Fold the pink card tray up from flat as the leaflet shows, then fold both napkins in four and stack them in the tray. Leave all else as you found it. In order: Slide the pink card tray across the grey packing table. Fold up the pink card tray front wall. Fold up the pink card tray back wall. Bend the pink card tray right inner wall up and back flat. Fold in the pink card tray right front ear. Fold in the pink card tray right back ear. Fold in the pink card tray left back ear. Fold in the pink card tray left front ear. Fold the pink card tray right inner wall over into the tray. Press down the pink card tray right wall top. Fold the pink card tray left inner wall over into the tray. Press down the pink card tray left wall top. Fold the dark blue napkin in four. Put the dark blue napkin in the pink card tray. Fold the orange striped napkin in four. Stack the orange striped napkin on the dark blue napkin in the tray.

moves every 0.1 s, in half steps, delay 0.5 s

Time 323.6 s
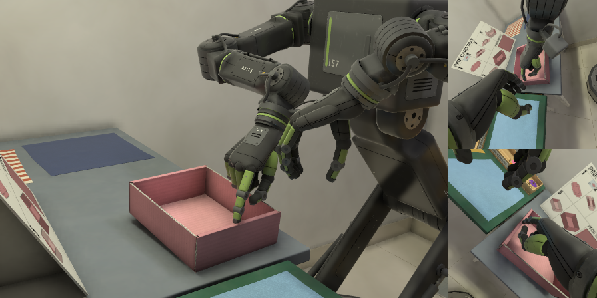C517 R517592457501600500433501426000t533578595i531617618m505541564r490537558l478537555e499540546 L537566432500600500591500459036t515479625i521427625m504428625r487427621l472425609e631527427

Ri498486505
Ri499485505
Ri499484505
hold
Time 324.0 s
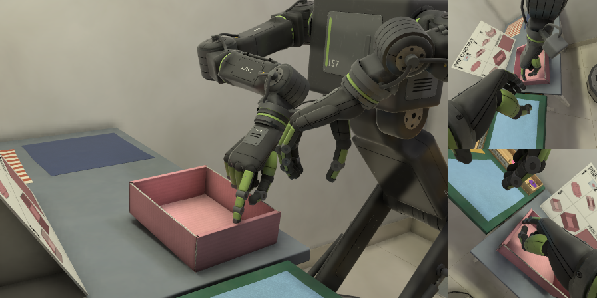C517 R517592457501600499433501426000t533578595i530616619m505541564r490537558l478537555e499540546 L537566432500600500591500459036t515479625i521427625m504428625r487427621l472425609e631527427

Ri500484505
R502512506
R500500502i500483506
R498488500
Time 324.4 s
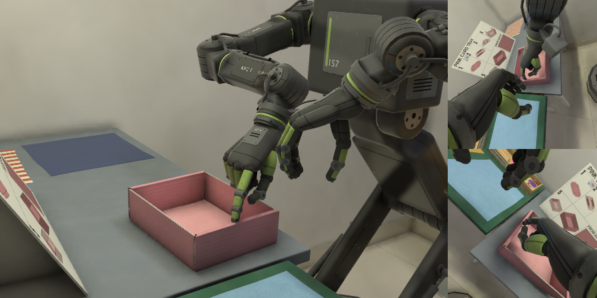C517 R517591457501600499433500426000t533578595i528615619m505541564r490537558l478537555e499540546 L537566432500600500591500459036t515479625i521427625m504428625r487427621l472425609e631527427

R498476500i499484505
R498458500i498489503
R500440502i500503499
R485450528i501513496e479474519
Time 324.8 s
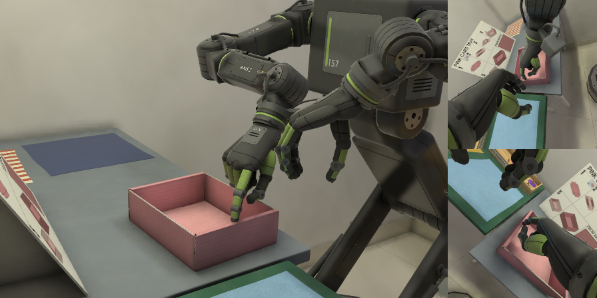C517 R516591457501600500433501426000t533578595i529612620m505541564r490537558l478537555e499540546 L537566432500600500591500459036t515479625i521427625m504428625r487427621l472425609e631527427

R462478563500504500500i501514496e455486551
R444494584498508500500
R441498590500508500500
R443500590500506500500i500501499
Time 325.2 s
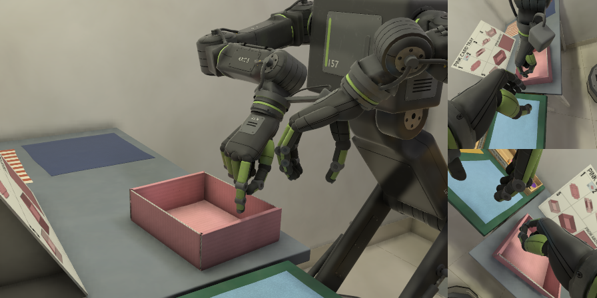C517 R515584456503600503433505426000t533578595i528594626m505541564r490537558l478537555e500537544 L537566432500600500591500459036t515479625i521427625m504428625r487427621l472425609e631527427

R445500588500506502500e460500585
R443500588500508502500e466494585
R441500588500508502500
R441500590500506500500
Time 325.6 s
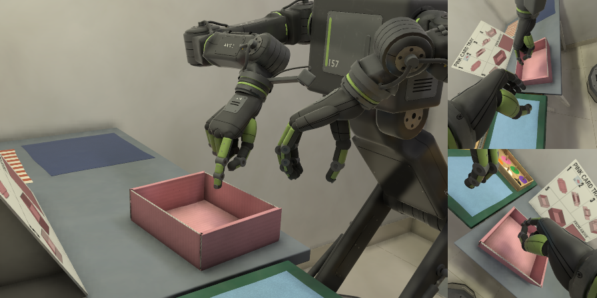C517 R507580470503600503430504428000t533578595i529609622m505541564r490537558l478537554e491534554 L537566432500600500591500459036t515479625i521427625m504428625r487427621l472425609e631527427

R443500590500506500500
R443500590500508502500
R443500590500508502500e497494594
R443500588500506500500e503490594
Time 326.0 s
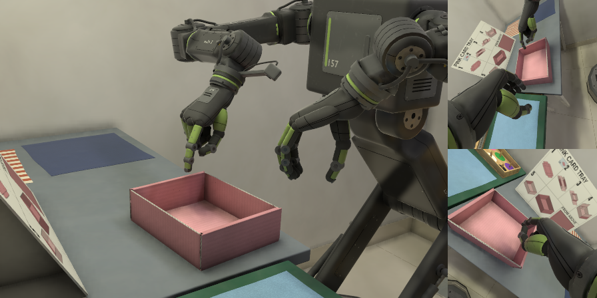C517 R494580488502600502426503432000t533578595i529609621m505541564r490537558l478537554e482534573 L537566432500600500591500459036t515479625i521427625m504428625r487427621l472425609e631527427

R441500590500506500500e509488596
R441500590498508502500e515488594
R443498590498508502500
R443500590500506502500
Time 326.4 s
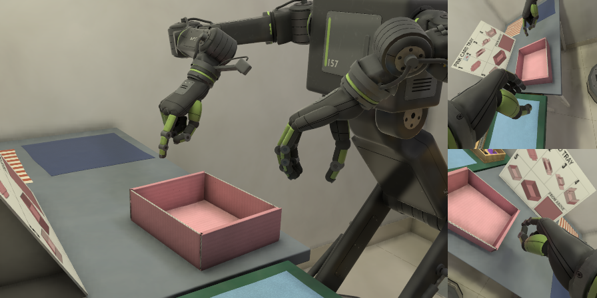C517 R481581508501600502423502436000t533578595i529610621m505541564r490537558l478537554e479535595 L537566432500600500591500459036t515479625i521427625m504428625r487427621l472425609e631527427

R443500588500506500500
R448500580500506500500
R458500567500506502500
R467500551500506502500
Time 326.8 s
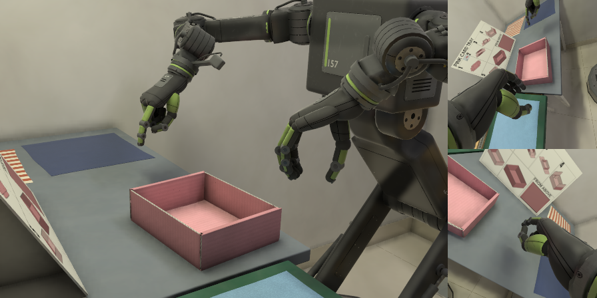C517 R468581527501600501420501440000t533578595i529610621m505541564r490537558l478537554e480532616 L537566432500600500591500459036t515479625i521427625m504428625r487427621l472425609e631527427

R475498539
R487498522
hold
R500498502
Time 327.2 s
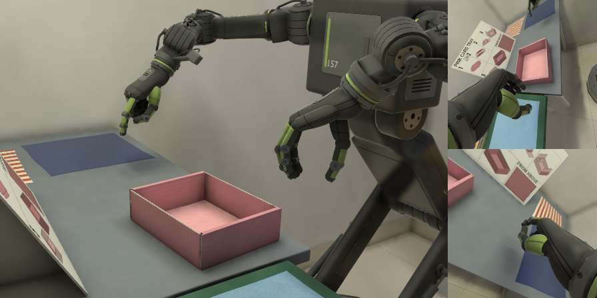C517 R456581544501600501417501444000t533578595i529610621m505541564r490537558l478537554e486531633 L537566432500600500591500459036t515479625i521427625m504428625r487427621l472425609e631528427

hold
hold
hold
hold
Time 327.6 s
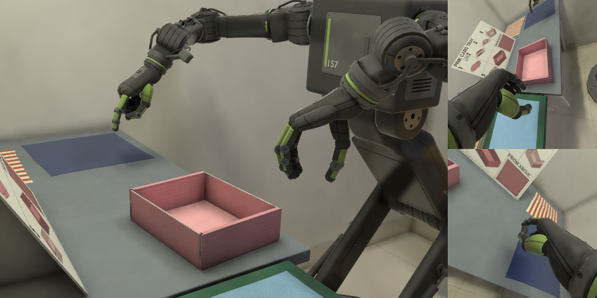C517 R452582551500600500416500446000t533578595i529610621m505541564r490537558l478537554e490530639 L537566432500600500591500459036t515479625i521427625m504428625r487427621l472425609e631528427

R502498500
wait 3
Rt500497504i499500501m500499502
Rt498481519i497499502m500496515r500497506l500499502
Rt491446531i495497502m500516546r499502536l502496519
Rt487430525i494496502m499544556r497534560l499512545
Rt485433508i495497501m499565540r497562553l493549549
Rt490458498m499550515r498566524l493569525
Rt494479496m500527501l497549503
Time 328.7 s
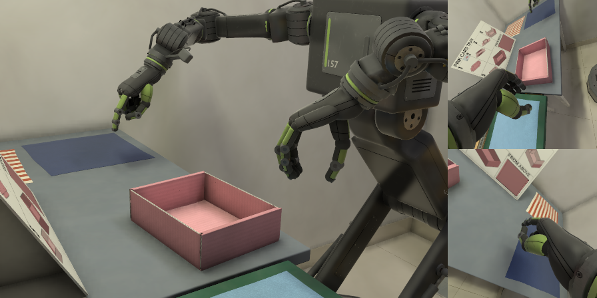C517 R452581551500600501416500446000t533576597i528610622m505540566r490537558l478537555e490530639 L537566432500600500591500459036t515479625i521427625m504428625r487427621l472425609e631528427

Rm500509499r500516498l499523493
Rl500508496
hold
B505500500
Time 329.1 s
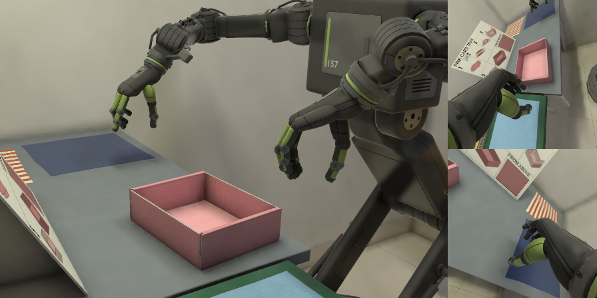C517 R452582551500600501416500446082t519501626i521606624m504590626r487580623l475566608e490530639 L537566432500600500591500459036t515479625i521427625m504428625r487427621l472425609e631528427

B517499500
B531497500
B541496500
B543497500
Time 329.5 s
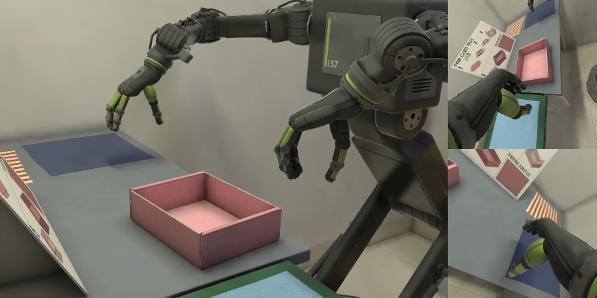C517 R452582551500600501416500446096t515488623i521606624m504606625r487607622l473602604e490530639 L537566432500600500591500459036t515479625i521427625m504428625r487427621l472425609e631528427

B539497500
R506496502 B527498500
R510492506498500502500 B512499500
hold
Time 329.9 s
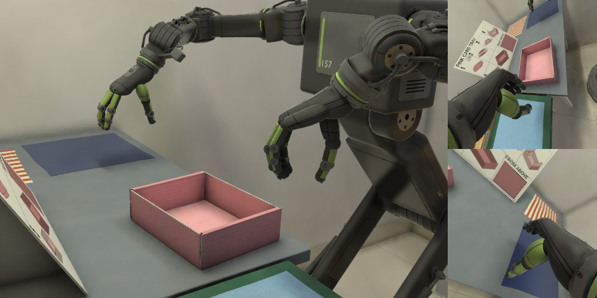C517 R445581547499600500416500446096t515487623i521606624m504606625r487607622l472603603e484530636 L530565428499600500591500459036t515479625i521427625m504428625r487427621l472425609e625528424

hold
hold
hold
hold
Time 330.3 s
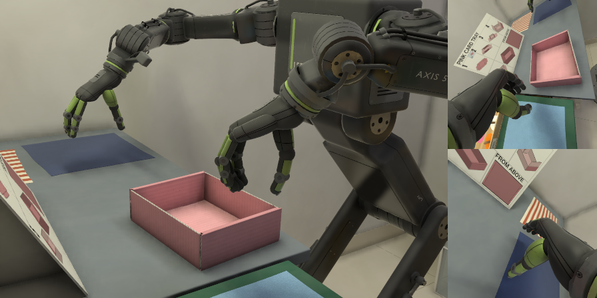C517 R429582539501600501416501446096t515487623i521606624m504606625r487607622l472603603e469530628 L515567420501600500591499459036t515479625i521427625m504428625r487427621l472425609e611528416

hold
hold
hold
hold
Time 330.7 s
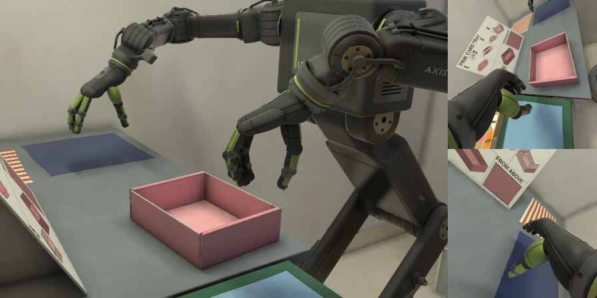C517 R432581540500600500416500446096t515487623i521606624m504606625r487607622l472603603e470530629 L517565422500600500591500459036t515479625i521427625m504428625r487427621l472425609e611527416

R498518516
R493540532498498498500
R493548542
R493546542496498500500
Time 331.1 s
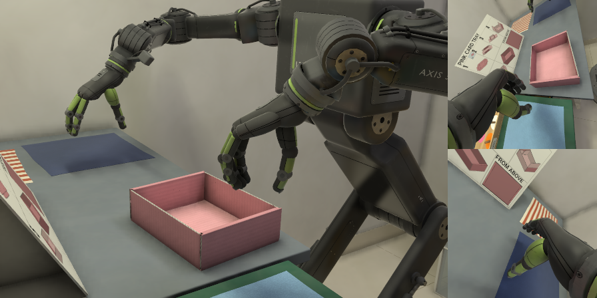C517 R431582540500600500416500446096t515487623i521606624m504606625r487607622l472603603e469530628 L516566421500600500591500459036t515479625i521427625m504428625r487427621l472425609e611528416

R495546540496498500500
R495544538
R495540530498500498500
R497536520
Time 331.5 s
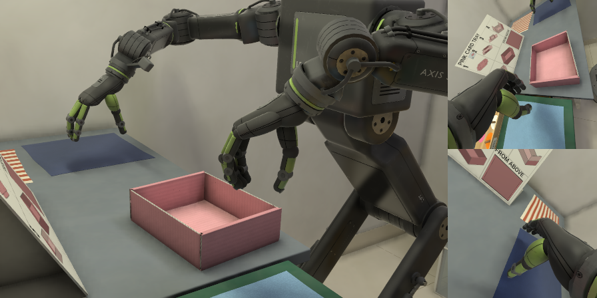C517 R430587544501600499416500445096t515487623i521606624m504606625r487607622l472603603e471531631 L516566421500600500591500459036t515479625i521427625m504428625r487427621l472425609e611528416

R498532512
R502526506
R504520500
R502514500
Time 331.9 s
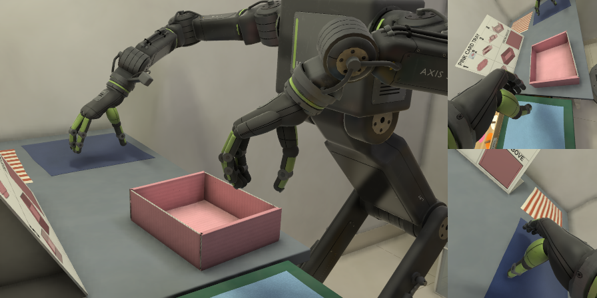C517 R429598552501600498417500444096t515487623i521606624m504606625r487607622l472603603e475532636 L516566421500600500591500459036t515479625i521427625m504428625r487427621l472425609e611528416

R500510500
R500508500
R502508502
Rm500501501
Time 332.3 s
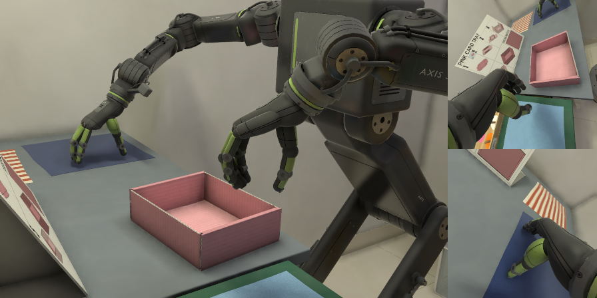C517 R428604554502600497417500444096t515487623i521606624m504606625r487607622l472603603e476533637 L516566421500600500591500459036t515479625i521427625m504428625r487427621l472425609e610528416

hold
hold
R508506494
R512506486t501500500
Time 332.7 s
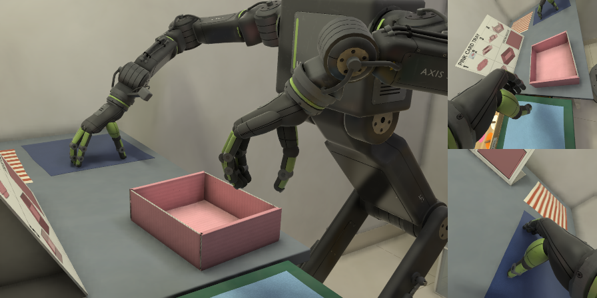C517 R428606554501600496417499444096t515487623i521606624m504606625r487607622l472603603e476534637 L516566421500600500591500459036t515479625i521427625m504428625r487427621l472425609e610528416

R519506475
R523506469t501500500
R525506467m500498501
R527506465
R527506465e483508474
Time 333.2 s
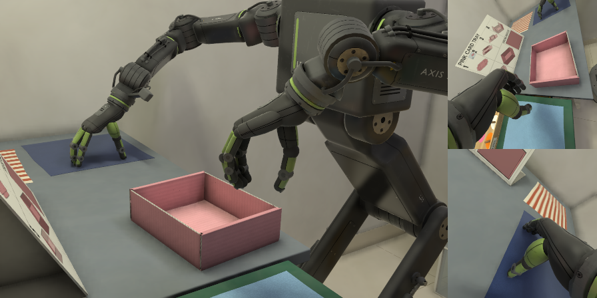C517 R428606554501600496417498444096t515488623i521606624m504607625r487607622l472603603e476534637 L516566421500600500591500459036t515479625i521427625m504428625r487427621l472425609e610528416

R525506465m501497501
R521506473
R517506481m502497501
R512506492m502496501
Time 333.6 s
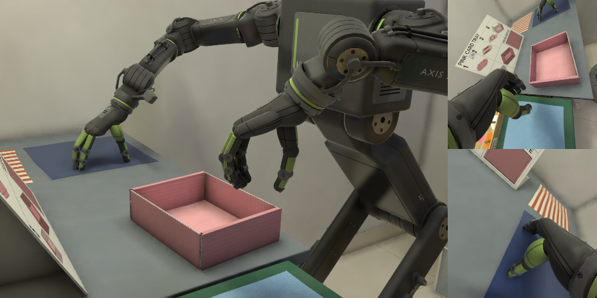C517 R432606548501600496417498444096t515488623i521606624m503608625r487607622l472603603e474536633 L516566421500600500591500459036t515479625i521427625m504428625r487427621l472425609e610528416

hold
hold
hold
Rm501496501
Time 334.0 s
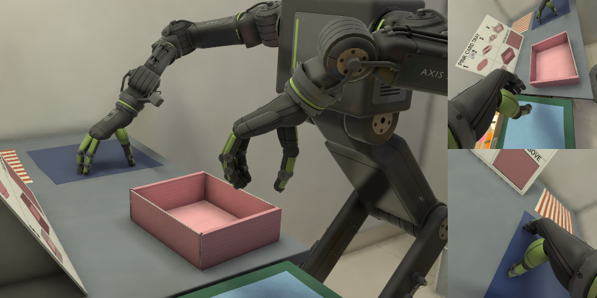C517 R436606541500600496417498444096t515488623i521606624m503608625r487607622l472603603e471538629 L516566421500600500591500459036t515479625i521427625m504428625r487427621l472425609e610528416

hold
Rt501500499
Rm501496501
hold
Rt499500500m501495501
hold
Rt499500501
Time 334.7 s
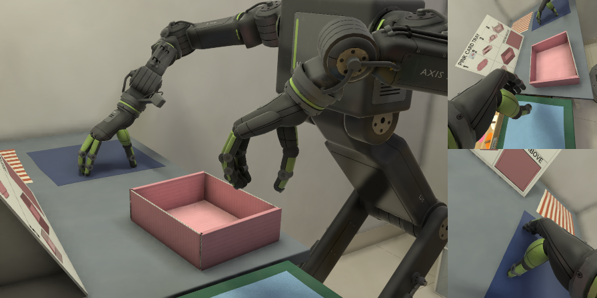C517 R437606539500600496417498444096t515488623i521606624m504607625r487607622l472603603e471538628 L516566421500600500591500459036t515479625i521427625m504428625r487427621l472425609e610528416

hold
Rm500496501
hold
R504506502
Li500499501
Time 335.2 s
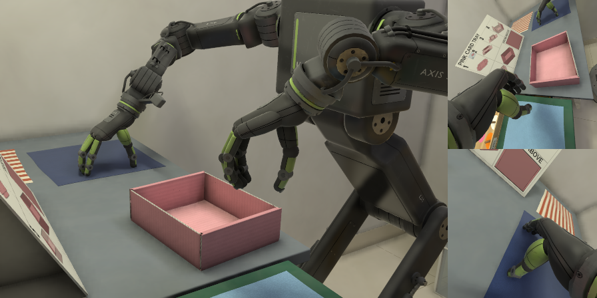C517 R437606539500600496417498444096t515488622i521606624m505607625r487607622l472603603e471538628 L516566421500600500591500459036t515479625i521427625m504428625r487427621l472425609e610528416

Rt501500500 Lt500506501i500492502m500496501r500499501
Lt500517502i500483502m500486502r500491502l500496501
Lt500527499i500474499m500475501r500480502l500488500
Lt500526497i500476497m500472499r500476501l500477496
Rm499496502 Lm500480498r500481498l500477493
Lr500485498l500486495
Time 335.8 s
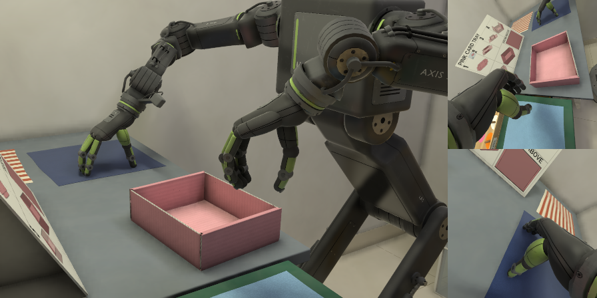C517 R437606539500600496417498444096t515488623i521606624m504606625r487607622l472603603e471538628 L516566421500600500591500459037t515479625i521427625m504428625r487427621l472425609e610528416

Ll500494497
Rm500497501 Lr500496499l500497498
Ll500498499
hold
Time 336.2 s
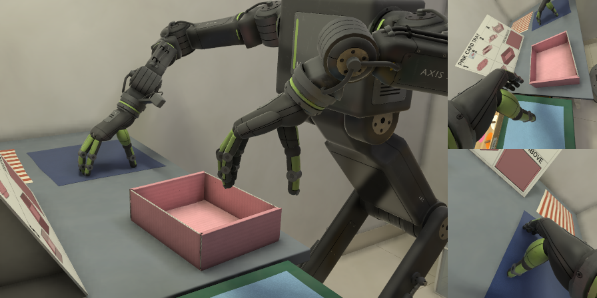C517 R437606539500600496417498444096t515488623i521606624m504606625r487607622l472603603e471538628 L516566421500600500591500459088t515505625i521400626m504403627r487408624l472411609e610528416

hold
hold
hold
hold
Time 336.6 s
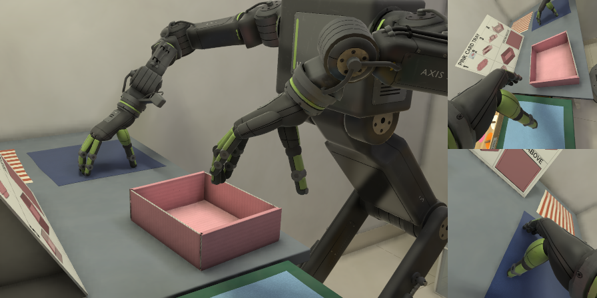C517 R437606539500600496417498444096t515488623i521606624m504606626r487607622l472603603e471539628 L516566421500600500591500459096t515512623i521395624m504393625r487393622l472396602e610528416

Rm500498500
hold
hold
Rm501498501
hold
hold
Rt499500500
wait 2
R510506494 Lt500498501i500502501m500503500r500503500l500502501
R517506481m500498501 Lt500488501i500512501m500512500r500512500l500509505
R525506467502500496500 Lm500512500r500512500
R531506459 Lt500487501i500511500m500512500r500512500l500507503
R533506457t501500500 Li500509500m500511500r500505500l501510503
R535506455502502496500 Li500504500m500505500r500505500l500505502
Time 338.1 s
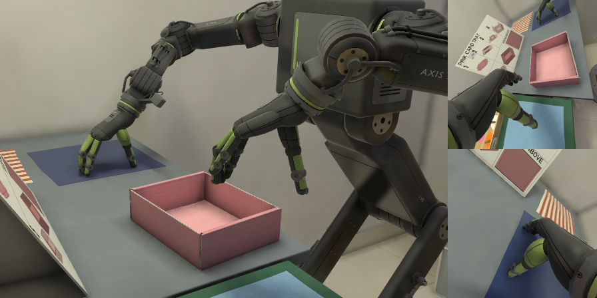C517 R437606539500600496417498444096t515488623i521606624m504606625r487607622l472603603e471539628 L516566421500600500591500459096t515512623i521395624m504393625r487394621l472395602e610528416

R535506455m501497501 Lt500497498i500504500m500505500r500505500l500503501
R535506455e485514454 Lt500501500
R535506457e487512452 Lt501486500i500511499m500507499
R535506455e489516452 L498500504t500495500i500502500m500501500
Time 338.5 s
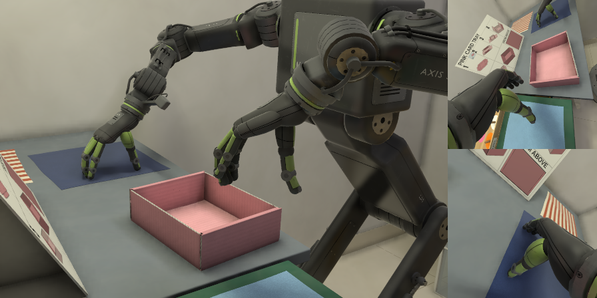C517 R441606533500600496417498445096t514488623i521606624m504607625r487607622l472603603e468541623 L516566421500600500591500459078t515500626i521408625m504406625r487407622l472405607e610528416

R535506455502500496500e491518450 L490502516500496500500t501480498i500508500m500504500
R533506457e490516448 L481504531500490500500t500504499i500495500m500497500
R533506457 L469504549500484500500
R533506459502500496500m501496501 L460508563502480500500m500497500
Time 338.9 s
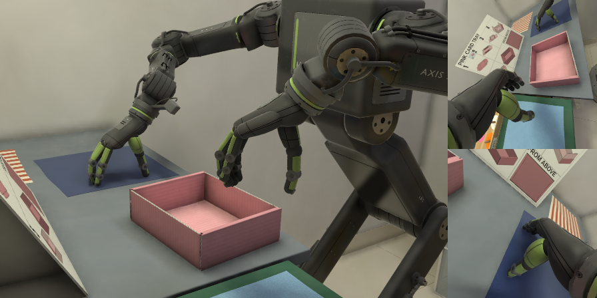C517 R447606523500600496416498446096t515488623i521606624m504607625r487607622l472603603e465545615 L516566421500600500591500459065t515495625i521414626m504414625r487413622l473412610e610528416

R527506467 L456510567502478500500
R519506475m502496501 L456510567502478500500
R514500488 L456508569502478500500
R508490498 L456510569502478500500
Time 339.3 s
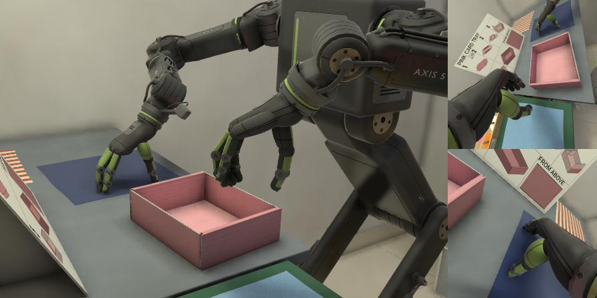C517 R453606513500600496416498446096t515488623i521606624m504607625r487607622l472603603e463548604 L514567424500600500593500463047t516481624i521421625m504418625r487414622l473412610e609528416

R504482502 L456510569500478500500
R500474506m499500500 L456510569500478500500e428506506
R489470520m499503499 L456510569502476502500
R475472539m499503499 L458510567502476502500
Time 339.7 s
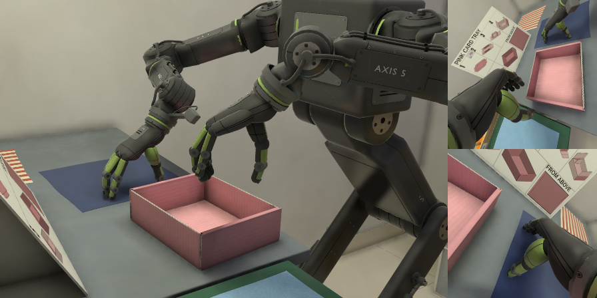C517 R458606505500600496416498446096t515488623i521606624m504606625r487607622l472603603e463551596 L505569438500600502597500478061t515491624i521415625m504415625r487414622l473412610e600530415

R462482561498500498500 L458510569502478500500
R450490577496500498500e513468586 L456508569502478500500
R445494588 L456510567502478500500
R445494588498500498500 L456512565500478500500
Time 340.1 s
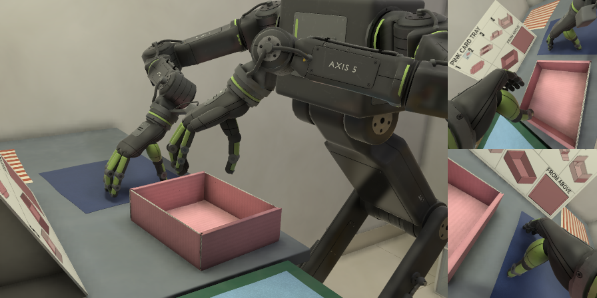C517 R459603505502600497416500446096t515488623i521606624m505603626r487607622l472603603e462549596 L494572452500600502600500494061t515491624i521415625m504415625r487414622l473412610e586532415

R446496586498500498500 L458512565500478500500e417510546
R446496584496500500500 L458512565502478500500e421506550
R446494586 L462518559502480502500
R448494582498500498500 L466526553502482502500
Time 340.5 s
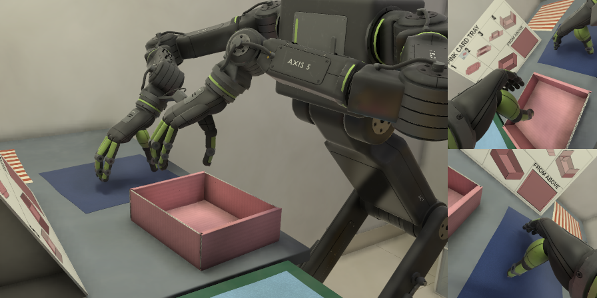C517 R451599517503600496416500446096t515488623i521606624m504606625r487607622l472603603e463544609 L484574467499600504599500511061t515491624i521415625m504415625r487414622l473412610e569535420

R458494565 L471536549502482500500
R469494547498500500500 L473540545502484502500
R485496524 L473542541502484502500
L473542541502484502500
